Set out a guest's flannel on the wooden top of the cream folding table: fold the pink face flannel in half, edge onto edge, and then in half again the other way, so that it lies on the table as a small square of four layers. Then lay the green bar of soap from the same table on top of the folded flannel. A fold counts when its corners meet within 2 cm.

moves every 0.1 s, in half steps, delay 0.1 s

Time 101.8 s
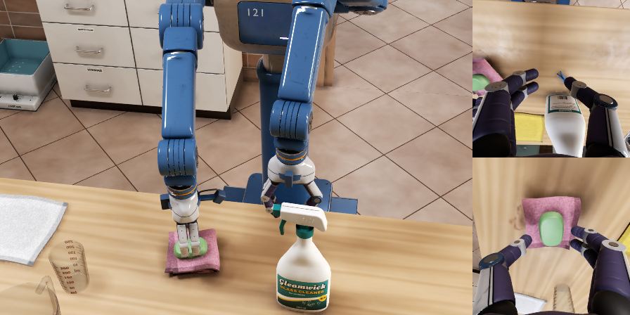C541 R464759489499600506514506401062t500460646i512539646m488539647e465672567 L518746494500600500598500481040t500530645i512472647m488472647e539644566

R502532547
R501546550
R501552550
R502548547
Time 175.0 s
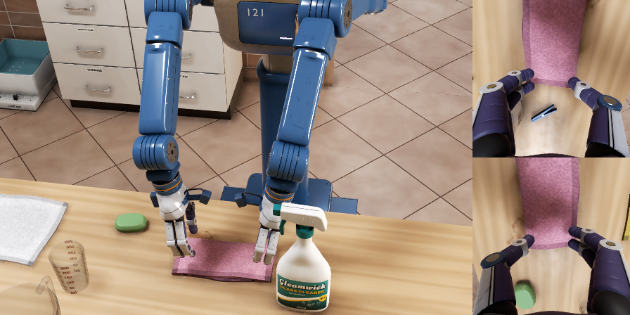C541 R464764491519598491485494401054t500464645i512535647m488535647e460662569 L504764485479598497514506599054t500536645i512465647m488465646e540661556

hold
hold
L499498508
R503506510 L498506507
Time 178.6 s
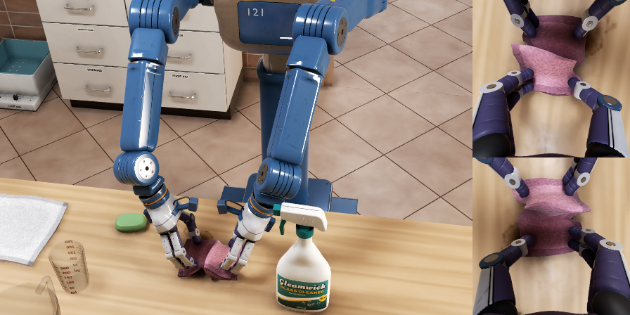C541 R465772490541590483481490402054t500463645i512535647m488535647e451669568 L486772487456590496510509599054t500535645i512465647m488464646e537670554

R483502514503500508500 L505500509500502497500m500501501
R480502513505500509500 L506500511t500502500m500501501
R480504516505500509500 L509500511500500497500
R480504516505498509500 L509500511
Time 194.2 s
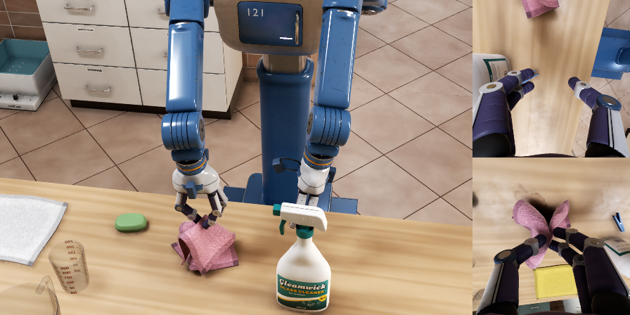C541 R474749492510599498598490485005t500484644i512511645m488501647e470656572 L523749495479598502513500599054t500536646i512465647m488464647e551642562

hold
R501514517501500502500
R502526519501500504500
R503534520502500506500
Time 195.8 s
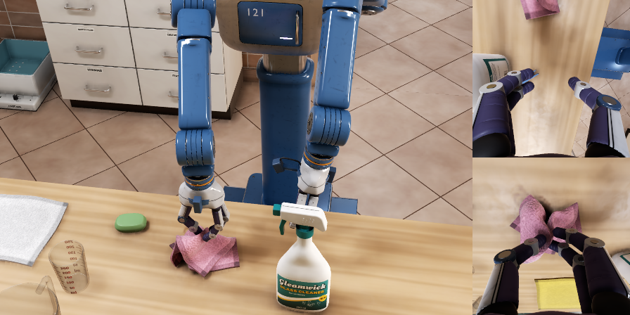C541 R473761494501600499599499485005t500484645i512510645m488501647e472662570 L523749495479598502513500599054t500536646i512465647m488464647e551642562

R501504514t500481501i500523502m500532500
R501504514t500480501i500521501m500530500
Rt500488500m500521499
R503504513
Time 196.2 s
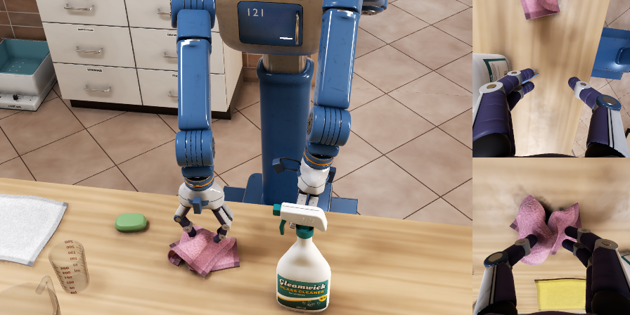C541 R473761494501600499599499485046t500466646i512531647m488529647e472662570 L523749495479598502513500599054t500536646i512465647m488464647e551642562

R503502513m500504500
R501498514
R500480516
R498466517
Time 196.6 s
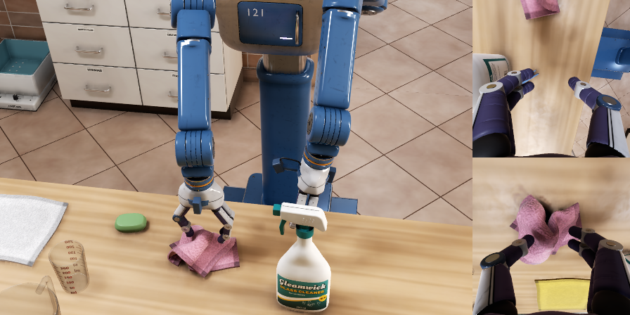C541 R473761494501600499599499485054t500464645i512535647m488535646e472662570 L523749495479598502513500599054t500536646i512465647m488464647e551642562

R496460518502502499500
R493464521500506497500
R492476519500514497500
R491488517502524496500
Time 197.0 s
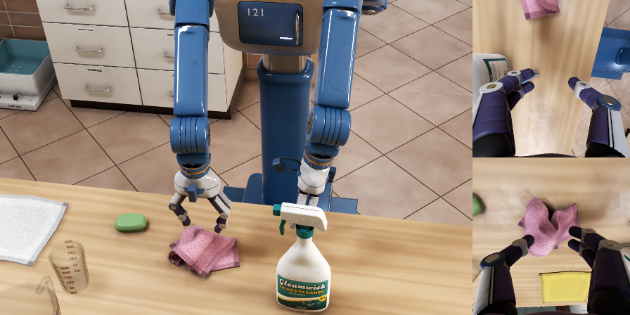C541 R471754495502600499598498482054t500464645i512535647m488535647e472656572 L523749495479598502513500599054t500536646i512465647m488464647e551642562

R490496516502532496500
R488500514502534496500
R490498513501536494500
R490498513501536494500
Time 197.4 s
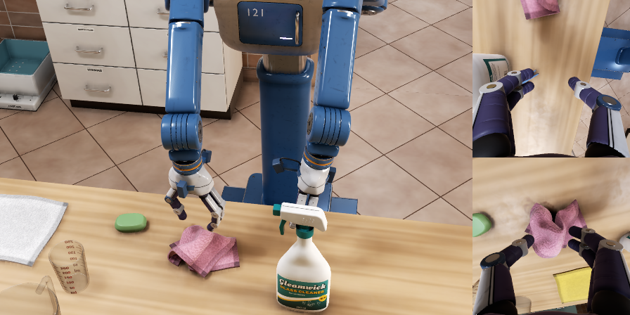C541 R468753497504600499592496460054t500464645i512535647m488535647e470654573 L523749495479598502513500599054t500536646i512465647m488464647e551642562

R490498513501538494500
R489500512501536494500
R487500513501538494500
R488500514501538494500
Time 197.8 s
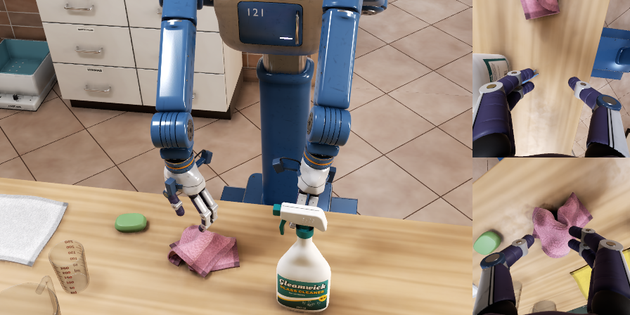C541 R465754498508600498578493437054t500464645i512535647m488535647e467652574 L523749495479598502513500599054t500536646i512465647m488464647e551642562

R488500514501538494500
R488498514501536494500
R487498513501536494500
R489500512501536494500
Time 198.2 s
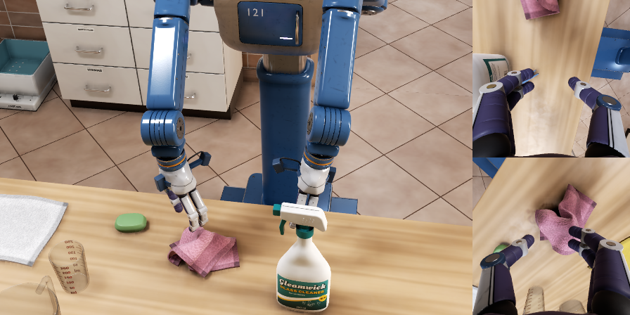C541 R462754500511599496557491419054t500464645i512535647m488535647e464650574 L523749495479598502513500599054t500536646i512465647m488464647e551642562

R490502513501536494500
R490500510501538494500
R490500510502538496500
R492502509502538496500
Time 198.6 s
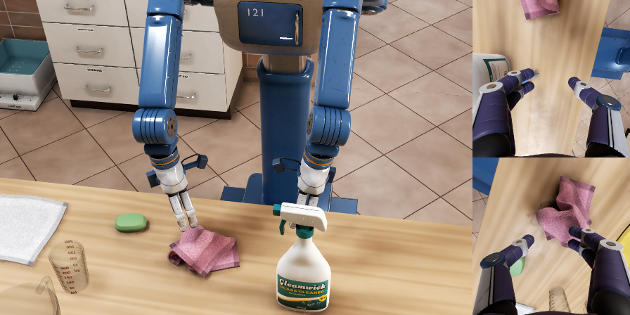C541 R460755501513599494534490406054t500464645i512535647m488535647e462648575 L523749495479598502513500599054t500536646i512465647m488464647e551642562

R493504511501538494500
R493504511501536494500
R493504511501536494500
R493504511501538494500
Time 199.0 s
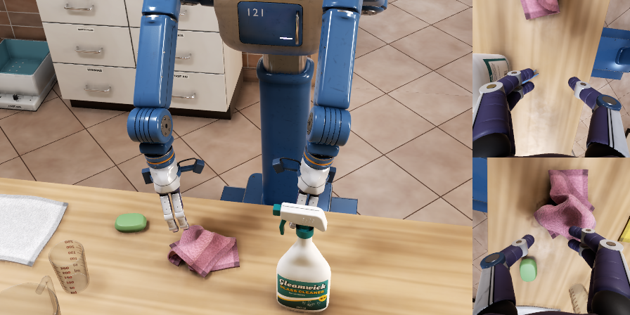C541 R458756502515599491507490401054t500464645i512535647m488535647e460647576 L523749495479598502513500599054t500536646i512465647m488464647e551642562

R495504509501538494500
R495504509501536494500
R493504511501536494500
R493504511501536494500
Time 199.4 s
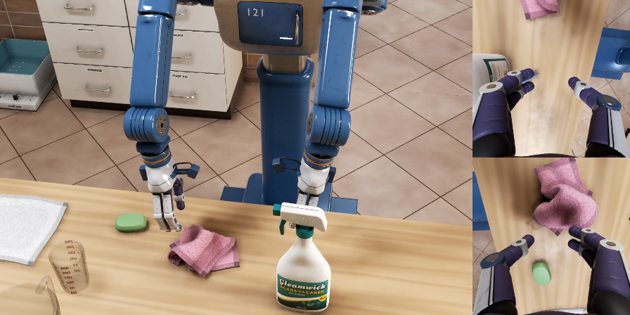C541 R456757503516598488480491402054t500464645i512535647m488535647e458646577 L523749495479598502513500599054t500536646i512465647m488464647e551642562

R495504509502536496500
R493504508500534497500
R496502508500526497500
R498500507500520497500
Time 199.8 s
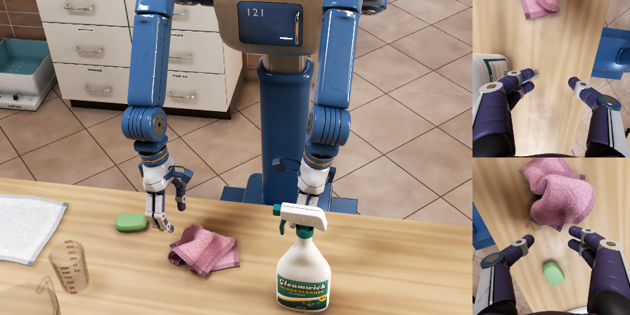C541 R454759504515598485456493410054t500464645i512535647m488535647e457646577 L523749495479598502513500599054t500536646i512465647m488464647e551642562

hold
hold
hold
R507500502498500494500t500510500i500490500m500495500 L477506506501506504500t500495500i500505500m500510500
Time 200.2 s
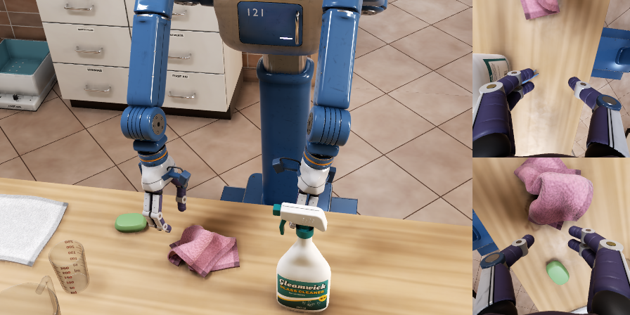C541 R454759504515598484450494413054t500464645i512535647m488535647e456645577 L523749495479598502513500599054t500536646i512465647m488464647e551642562

R511502501497498490500 L449514507502514509500
R514504499498498484500t500505500i500495500m500495500 L422526508504522515500t500494500i500505500m500505500
R516506498496498482500t500504500i500496500m500495500 L402530509504526518500t500494500i500505500m500505500
R519510498492500483500m500495500 L399536508502528519500t500494500i500505500
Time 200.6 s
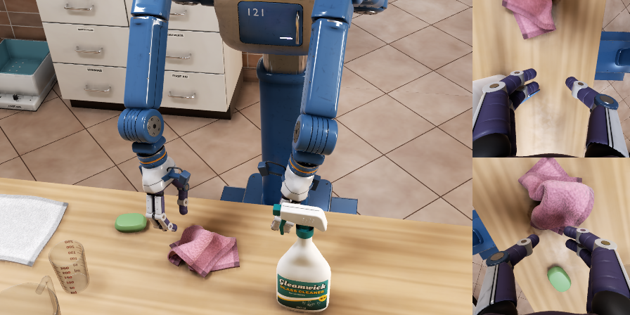C541 R456759504522596483451496413040t500472645i512527647m488530647e455646577 L512753495474596507523500597043t500531646i512470647m488472647e546646561

R523512500488500484500t500501500i500499500m500499500 L402536509498528520500t500498500i500501500m500501500
R524514501483504488500t500504499i500497499m500497499 L411538510493526521500t500495498i500503499m500504499
R525518503481506492500t500501500i500499500m500499500 L419536511491524520500t500499500i500502500m500501500
R521520504483504495500t500503499i500497499m500497499 L436534510490520516500t500499500
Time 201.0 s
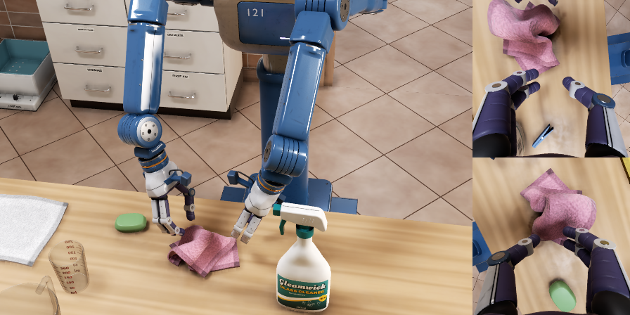C541 R460763502530592474449493414034t500475645i512525646m488527646e453648576 L492761496464593511541505591035t500526645i512473646m488475647e538658558

R517520505488502497500t500499500i500500501m500498500 L458528508493512511500m500499500
R512524506 L473528508
R511528507496502498500t500498501 L486528511498502504500
R508530507 L490530513
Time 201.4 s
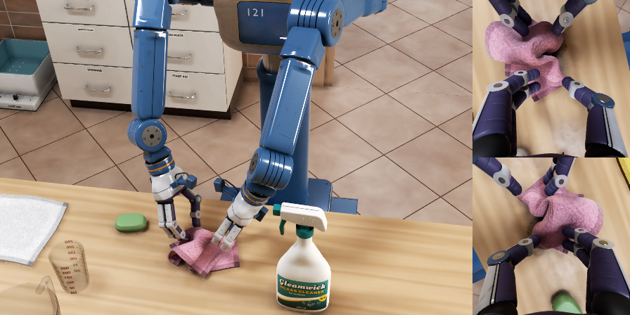C541 R463767502531589468447488416033t500475645i512525647m488525646e454649575 L484768496460591510547511588034t500526646i512475647m488475647e535667556

R507528505 L492524512
R505518506 L494514512
hold
Rm500500501 L499502511
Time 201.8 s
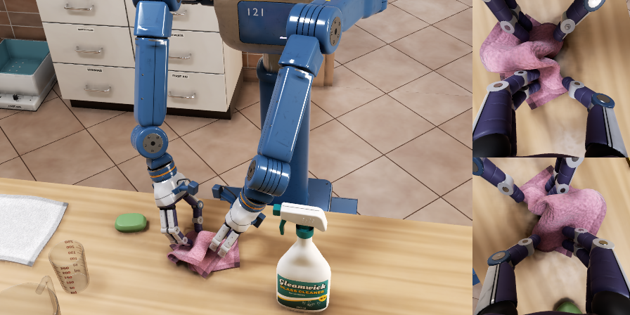C541 R463771502531589467447488416033t500475645i512525647m488525646e454653573 L483772496459591509547512587034t500526646i512475647m488475646e534671556

Rm500500501
hold
Rt500498501 L502500512503500500500m500500501
R501506504500498500500 L505502509
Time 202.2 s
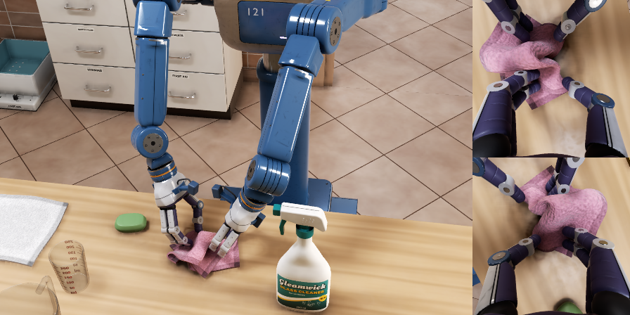C541 R463771502531589467447488416033t500475645i512525647m488525647e454653573 L483772496459591509547512587034t500526646i512475647m488475646e534671556

R500504503501496502500t500497501 L509504508t500501500
R497506502501492504500 L514504504502496499500
R495506504501490504500 L518502504500494497500
R492506503502488503500 L519502505499492496500m500499500
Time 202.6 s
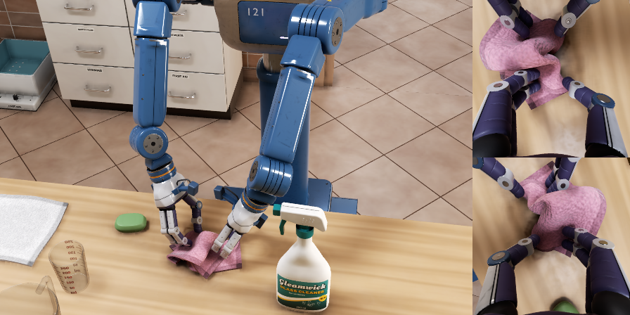C541 R463771502531590468450487414034t500474646i512525647m488524647e454653573 L484772495459591508545512588034t500526646i512475647m488475647e535671555

R491506502504488505500 L519502505501492494500
R491506502502486506500 L518502506501492494500
R491506502502486506500m500502500 L518502504502492496500
R491506502502488506500 L518502504500492497500
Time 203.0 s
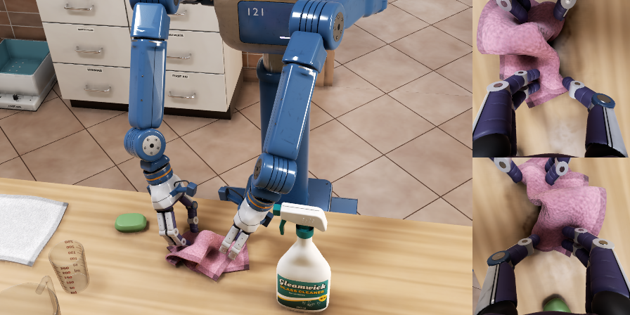C541 R461771501531591473458488410034t500474646i512525647m488524647e453654573 L488772494462593505540511591035t500526646i512475647m488474647e536669555

R490506500502488506500 L520502502500492497500
R490506500502488506500 L517502502499492496500m500501501
R490506500502486506500m500502501 L517502502501490494500
R491506502502486506500 L517502502502492496500
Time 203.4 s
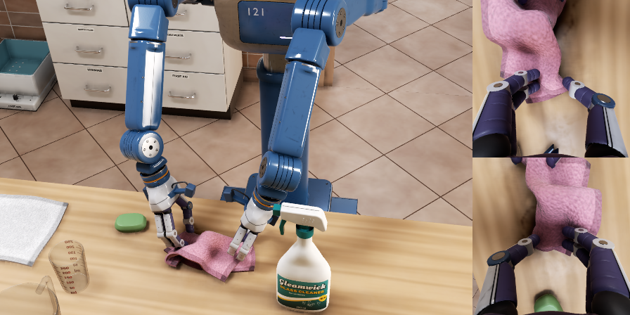C541 R459771501530593477466488407034t500473646i512525647m488525646e452656572 L492772493465594502535511593035t500526646i512475647m488474647e537666556

R491506502502488506500 L518502501502492496500
R490506500502488506500 L518502501499492496500m500501500
R490506500502488506500 L517502502499492496500
R490506500502488506500t500499501 L517502502502492496500
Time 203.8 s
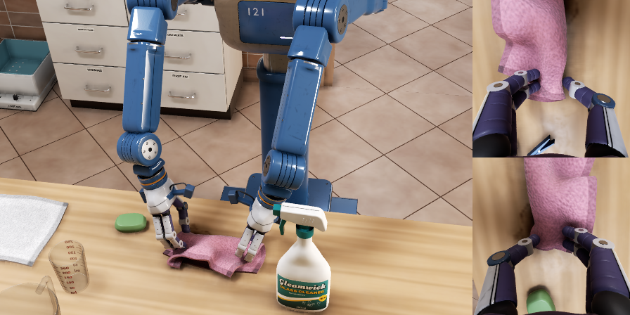C541 R458771500528594481475489404035t500473645i512525647m488526647e451657572 L496772492468595500530511595035t500527646i512475647m488475647e537665556

R491506502502488506500 L518502501502490496500
R491506502502488506500 L518502501500492497500
R491506502504488505500t500499500m500500499 L516502500500492497500
Rm500499499 L510502503
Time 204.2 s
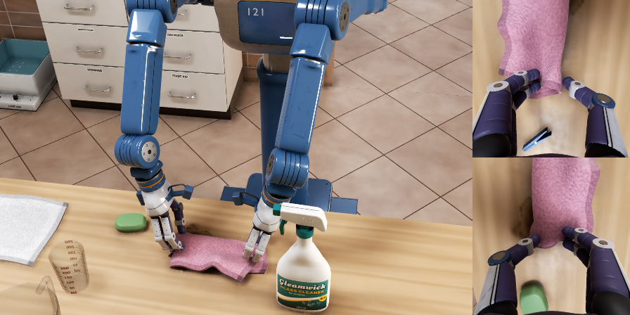C541 R456771500527595485483490402034t500474646i512525647m488526647e451659571 L499772491470595498525510596035t500527646i512475647m488475647e538663556

hold
hold
Ri500500499
R498502504 L501500507502500499500
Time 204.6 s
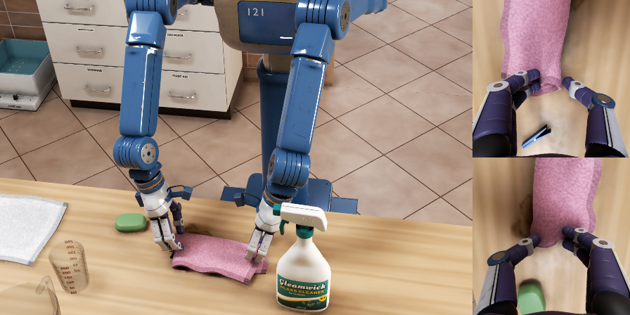C541 R456771500527596487484491402034t500474645i512525647m488525646e451660571 L500772491471596497524510597034t500527646i512475647m488476647e538663556

R500490503500498503500t500498501 L498488507
R504478502499500506500 L495476507500500497500
R508470501502502509500 L494468505501498492500
R511468501504504515500 L494466505502496486500m500499500
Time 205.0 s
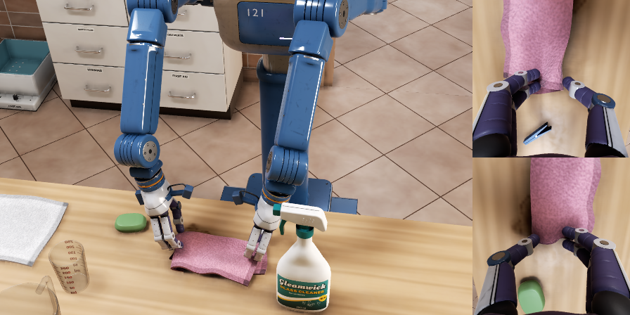C541 R456769499524596487484491402035t500473646i512525646m488525646e452658571 L499770491473596497524509597034t500527646i512475647m488475647e538662557

R511468504506504518500t500501499 L494468505501494482500
R510470503506506518500 L494468505499494480500
R510476503506506518500 L494472505499494483500
R508480501506504513500 L494480505500496487500
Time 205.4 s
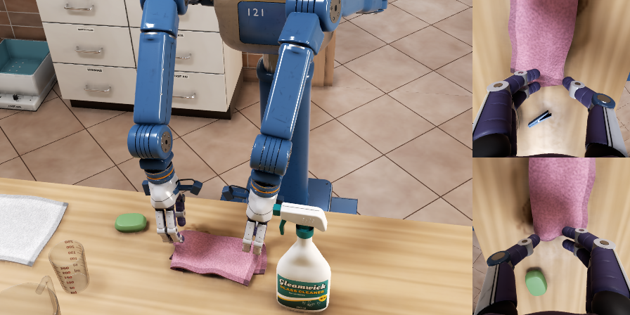C541 R457763499512599491482493402035t500473645i512525646m488525646e458654572 L499764490486599497520506598035t500527646i512475647m488475647e534660559

R507488502503502508500 L498488507499498493500
L499494508
hold
hold
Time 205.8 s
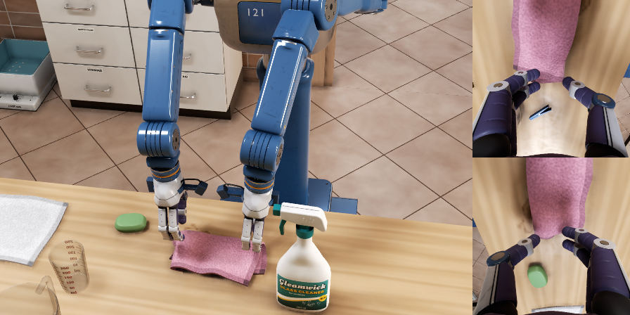C541 R458762499507600493480494402034t500474645i512525646m488525646e462654573 L499762490491600496518505598035t500527646i512475647m488475647e532660561

hold
hold
R509512521500500500500 L502512516500502500500
R516528533501500502500 L506526521500502497500
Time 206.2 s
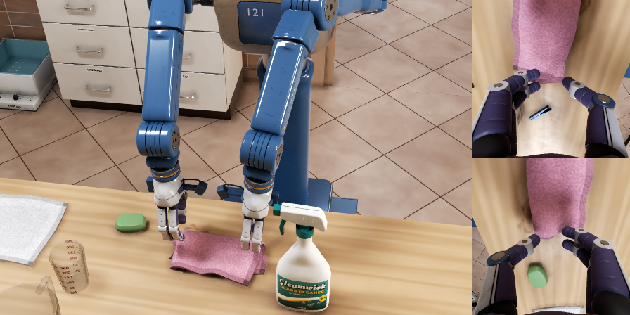C541 R457762499507600493480494402034t500474645i512525646m488525646e462654573 L499762490491600496519505598035t500527646i512475647m488475647e532660560

R515534532 L506532521
R511532520 L502530516
R506530511 L500528510
R503528508 L500528510
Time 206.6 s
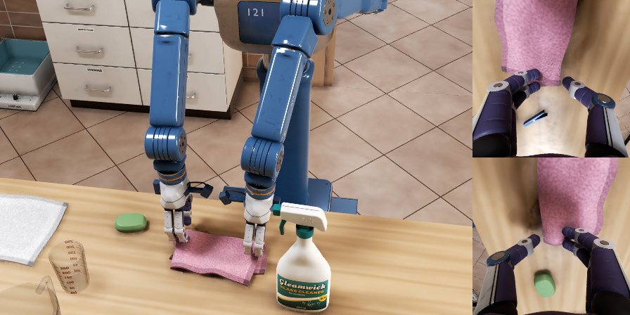C541 R460769503506600493480495402035t500474645i512525646m488525646e463655572 L500769492492600496519505598035t500527646i512475647m488475647e532662560

R504514505 L499516508
R504504505i500501501
Rm500500501
Lm500501500
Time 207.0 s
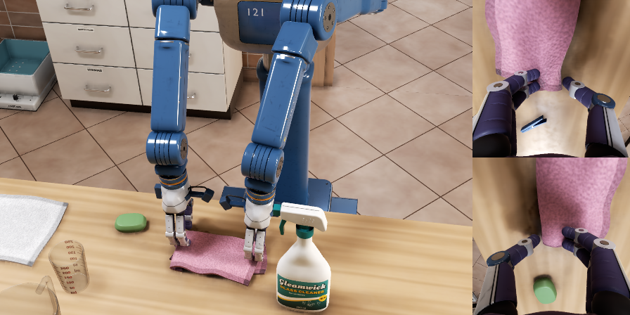C541 R460771503506600493480494402034t500474645i512525646m488525646e463657571 L500772492492600496519505598035t500527646i512475647m488474647e532665559

R502502503500500500500t500504501i500496501m500496501 Lt500495500i500505500m500505500
R502504506491500502500i500496500 L499500508492500503500
R503506508484498502500t500504500i500495500m500496500 L499502508487500503500t500495500i500505500m500505500
R505506509487498503500t500506500i500495500m500495500 Lt500495500i500505500m500505500
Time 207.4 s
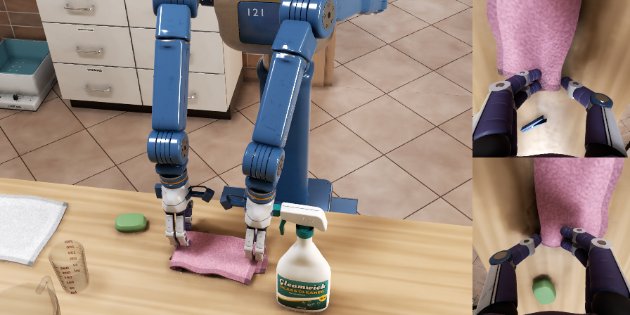C541 R459772503504599489480490402029t500476646i512522647m488522647e464656572 L500772492492599493519509598028t500523646i512478647m488477647e531664560

R503504508t500506500i500495500m500495500 L497500510496502501500t500495500i500505500m500505500
Ri500495500 Lt500495500i500505500m500505500
Rt500506499i500493499m500494499 Lt500494500i500506500m500506500
R504502505t500502499m500494499 Lt500494500i500506500m500506500
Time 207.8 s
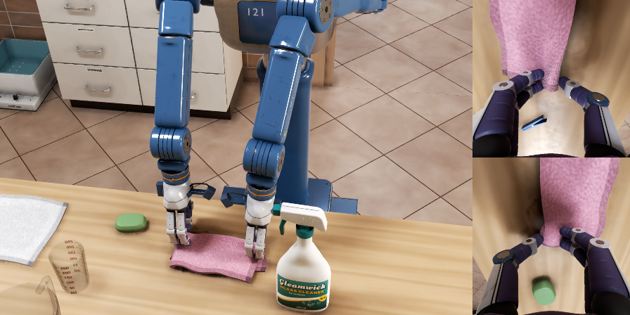C541 R460772503503599484481485403025t500479647i512521647m488521647e465654573 L500772492491599489519512597021t500519646i512481647m488480647e530662561

Ri500498499 Lt500493499i500506499m500506499
Rt500505498i500496498m500497499 Lt500493499i500507499m500507499
Rt500509497i500494498m500495498 Lt500493499i500506499m500503499
R502502506t500512496i500491497m500492497 Lt500494499i500506500
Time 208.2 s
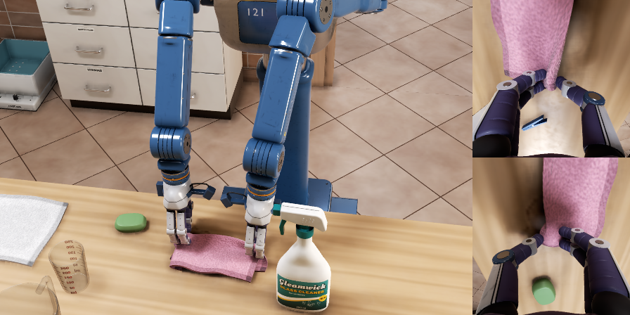C541 R460772503503599484481485403023t500480646i512520647m488520647e465654573 L500772492491599489519513597012t500514646i512487647m488482648e530662561

Lt500499499i500506500
Rm500493498 Li500506499
Li500507499m500502499
Li500507499
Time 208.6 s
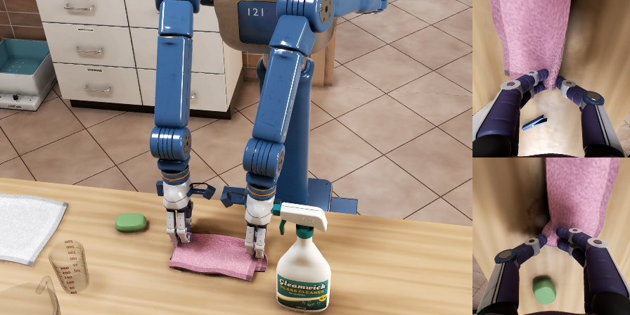C541 R459772504503599485481486403014t500485644i512516646m488517645e465654573 L500772492491599489519513597010t500514646i512490648m488482647e530662561

Li500507499
Lt500496498i500504498m500503499
Lt500492497i500506497m500505499
Lt500489496i500508496m500507498
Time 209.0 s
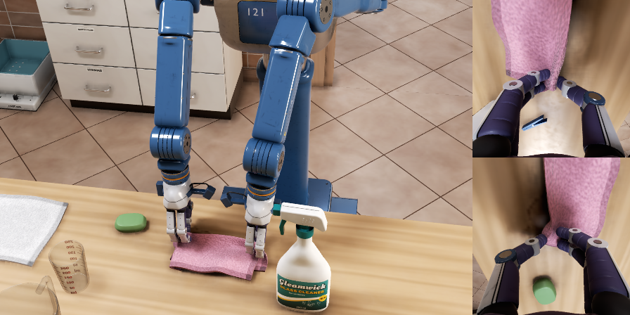C541 R459772504503599485481486403014t500485644i512515646m488517645e465654573 L500772492491599489519513597009t500514646i512492647m488484646e530662561

hold
hold
R502498503500500497500 L498498507
R500484500501500494500 L498484504504500505500m500506498
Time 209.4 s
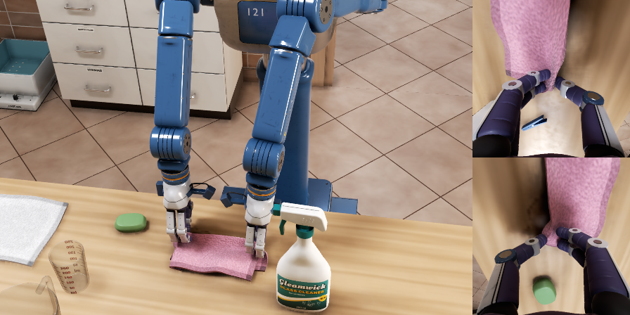C541 R460772504503599485481486403014t500485644i512515646m488517645e465654573 L500772492491599489519513597006t500512645i512492647m488485646e530662561

R498468494498500491500 L497468500503500508500
R494456487498500491500i500496499 L497454492502500509500
R491450482498498494500 L494448489501502507500
R487446474t500504499m500497500 L492446483
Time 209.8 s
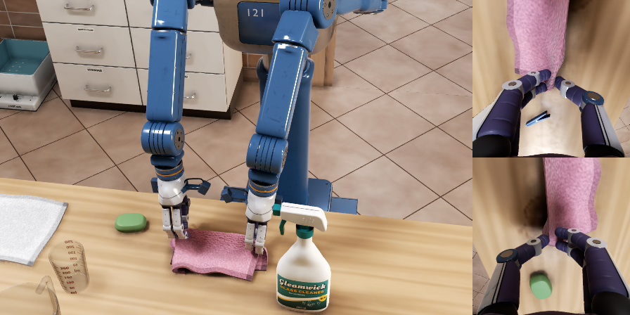C541 R458766501508598484480486403007t500489643i512513645m488514645e463651574 L499766490487599491518512598006t500512645i512492647m488486646e532659561

R485446468i500497499 L490446477
R488452469500500503500i500497500 L490454477498502497500
R490464475501500507500t500502500m500498500 L493464485498502494500
R494476487t500498503i500500502m500500502 L496478498
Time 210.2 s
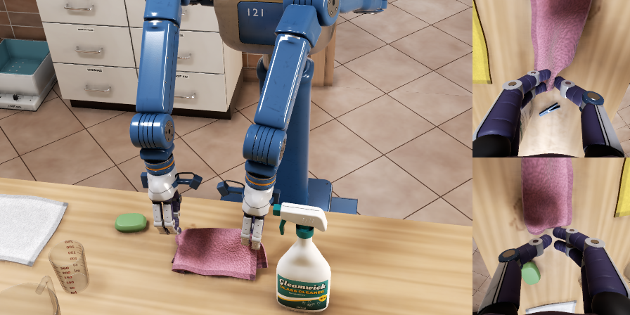C541 R455756494507598484481486403001t500492642i512510645m488511645e460650574 L498757485488599490519512597006t500512645i512492647m488486646e533658561

Ri500499502m500499502 L498488507
Rt500499503i500498502m500499502
Rt500502501i500496500m500496500
Rt500504501i500495500m500495500
